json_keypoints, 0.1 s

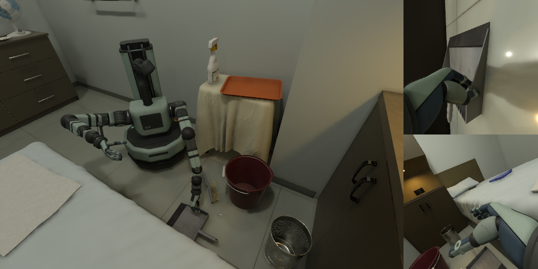R 540 -125 560, 17 97 -17, 98 -16 7, 81, tips 13 -10 103, 18 89 104, 3 90 105, -11 90 102. L 652 198 29, 35 38 -86, -49 85 18, 0, tips 15 -35 103, 17 -45 105, 3 -42 104, -10 -38 100. Camera 1292 123 1191, -75 15 -64, 23 97 -5
{"right": {"points": [519.5, -241.6, 580.3, 490.8, -116.9, 556.7, 589.8, -133.5, 563.3], "thumb": [12.5, -10.3, 103.3], "index": [17.8, 89.0, 104.3], "middle": [3.3, 89.6, 105.3], "ring": [-10.6, 89.9, 102.2]}, "left": {"points": [610.2, 152.3, 131.8, 647.2, 206.8, 31.0, 656.9, 189.7, 27.3], "thumb": [15.0, -35.2, 103.3], "index": [16.8, -45.4, 104.6], "middle": [3.3, -41.6, 104.1], "ring": [-9.9, -38.1, 100.1]}}

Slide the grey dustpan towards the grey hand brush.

{"right": {"points": [519.3, -241.8, 580.5, 490.7, -117.1, 556.8, 589.7, -133.7, 563.4]}, "left": {"points": [587.3, 146.7, 133.0, 633.4, 193.9, 32.2, 640.2, 175.5, 28.7], "thumb": [17.4, -68.8, 81.5], "index": [15.8, -22.8, 92.4], "middle": [4.3, -32.0, 98.3], "ring": [-9.9, -38.1, 101.1]}}
